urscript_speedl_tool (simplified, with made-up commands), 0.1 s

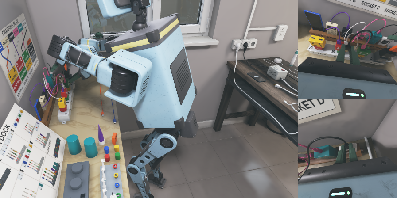R -662 653 1264, -70 69 -16, -22 0 98, 11. L -456 611 1054, -84 51 -19, -21 0 98, 15. Base. Camera 1580, 1 58 82, 100 -2 0

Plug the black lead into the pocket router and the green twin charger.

right: speedl(in_tool([0.147, 0.011, -0.105, -0.02, 0.25, -0.04]), a=5)
right: rq_move(254)
left: speedl(in_tool([0.000, 0.000, 0.000, 0.00, 0.00, 0.00]), a=5)
left: rq_move(255)
set_base([0.000, 0.000, 0.00])
